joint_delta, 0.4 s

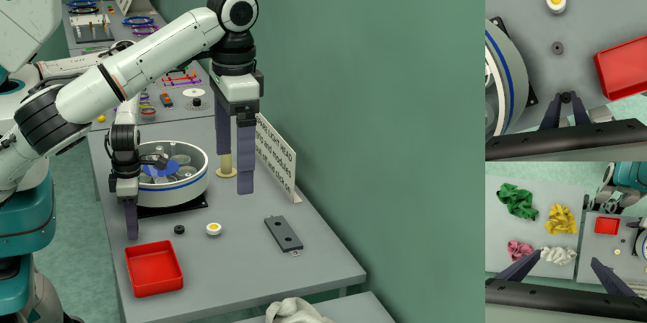R joints 145 44 -126 58 -61 115 -172, 462 -423 403, 0 0 -100, 0 100 0, 128. L joints 97 12 -108 115 -91 72 94, 311 3 18, -1 0 -100, -15 -99 0, 25. Torso joints 365. Camera 246 -1251 866, 24 85 -47, 96 -27 0

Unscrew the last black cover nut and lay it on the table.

L496502495502489494498515
